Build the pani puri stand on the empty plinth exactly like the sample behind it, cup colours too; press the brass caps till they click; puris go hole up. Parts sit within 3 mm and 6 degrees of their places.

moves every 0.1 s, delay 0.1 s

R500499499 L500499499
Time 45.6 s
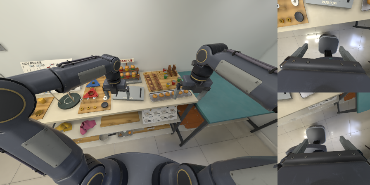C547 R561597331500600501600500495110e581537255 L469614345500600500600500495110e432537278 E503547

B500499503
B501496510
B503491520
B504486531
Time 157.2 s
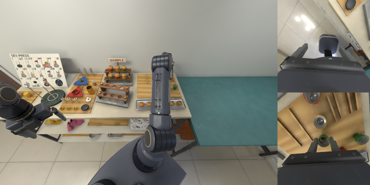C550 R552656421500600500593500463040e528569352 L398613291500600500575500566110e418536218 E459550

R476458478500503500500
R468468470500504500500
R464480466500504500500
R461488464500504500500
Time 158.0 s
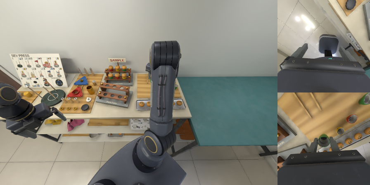C550 R525636397500600501589500455040e521543326 L398613292500600500575500566110e419536218 E459550

R455493475500504500500e490490482
R452493478500504500500
R450493482500504500500
R448493485500504500500
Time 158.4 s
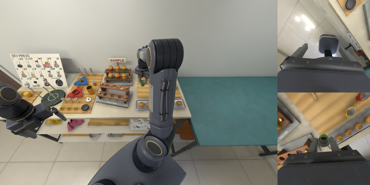C550 R505633386500600500586500449040e518539317 L398613292500600500575500566110e419536218 E459550

R448493489499504500500
R447493492499504501500
R448493494500504501500
R448493494500504500500
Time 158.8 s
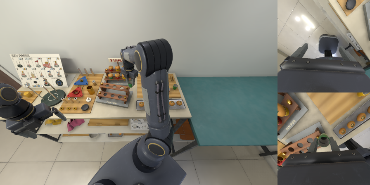C550 R479630381500600500582500443040e506540315 L398613292500600500575500566110e419536218 E459550

R446493493500504500500
R447494493500504500500
R446494493501504501500
R448497494501504501500
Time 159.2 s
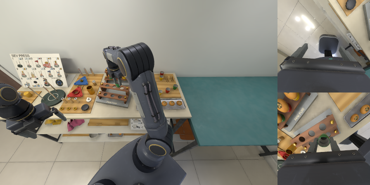C550 R458628379501600499579499439040e496543315 L398613292500600500575500566110e419536218 E459550

R450507494500504500500
R455519494500504500500
R468531496
R482537498
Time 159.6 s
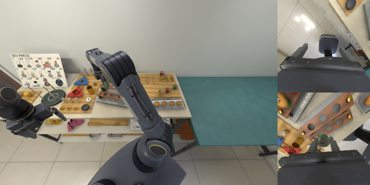C550 R436631376501600500575499434040e482551316 L398613292500600500575500566110e419536218 E459550

R493533499
R498523499
R500512499
hold
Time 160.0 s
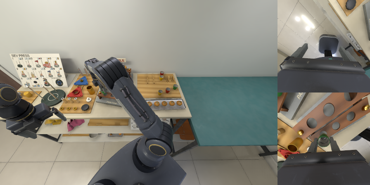C550 R431646375501600500575499434040e475557319 L398613292500600500575500566110e419536218 E459550

hold
hold
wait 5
R502505500499501501500
R502512501
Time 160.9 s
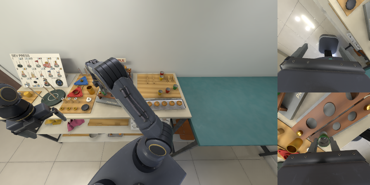C550 R431646376500600500575500434040e476557319 L398613292500600500575500566110e419536218 E459550

R502515501
R501514499
R501512499
R501511499500500500509
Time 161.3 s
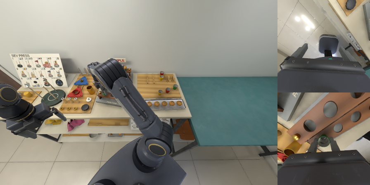C550 R431652376499600499574500433040e475559321 L398613292500600500575500566110e419536218 E459550

R501506500
hold
R501500499
hold
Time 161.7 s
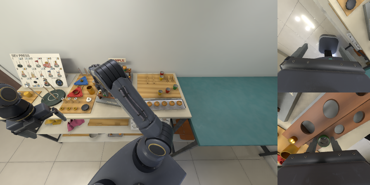C550 R431655376500600499574500433049e474560321 L398613292500600500575500566110e419536218 E459550

hold
hold
R501484500
R504468500
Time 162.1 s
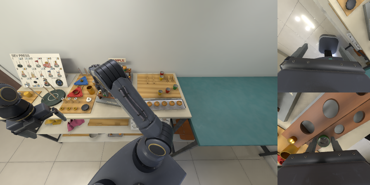C550 R431653376500600499574499433049e474559321 L398613292500600500575500566110e419536218 E459550

R515459501500499500500
R528460503500498500500
R541471505500497500500
R550486506500496500500e528482497
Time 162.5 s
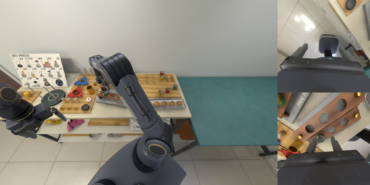C550 R440638377499600499576500435049e481552319 L398613292500600500575500566110e419536218 E459550

R555495507500496500500
R555500506500496500500
R555502506500496500500
R555502506500496499500
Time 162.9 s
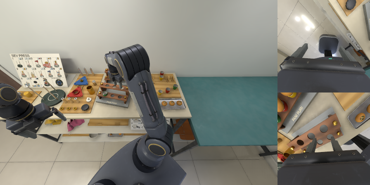C550 R463637380499600499580500439049e495545318 L398613292500600500575500566110e419536218 E459550

R555501507500496499500
R556502507500496500503
R555502506500496500500
R555502506500496500500
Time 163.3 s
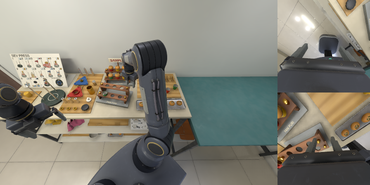C550 R490638384499600499584500445051e511541319 L398613292500600500575500566110e419536218 E459550

R555501506500496500500
R555502506500496499500
R555502506501496499500
R554501506501496500500
